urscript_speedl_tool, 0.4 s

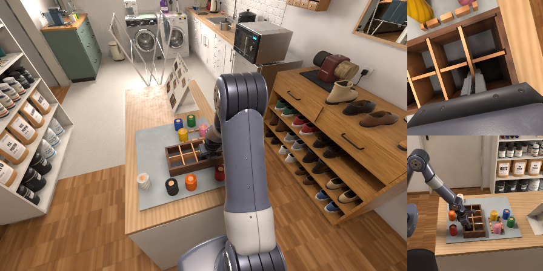R 25 696 559, -10 94 32, 96 0 29, 5. Base. Camera 749, 0 70 71, 100 0 0

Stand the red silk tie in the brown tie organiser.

speedl(in_tool([-0.001, 0.000, 0.000, 0.00, 0.00, 0.00]), a=5)
rq_move(204)
set_base([0.000, 0.000, 0.000])
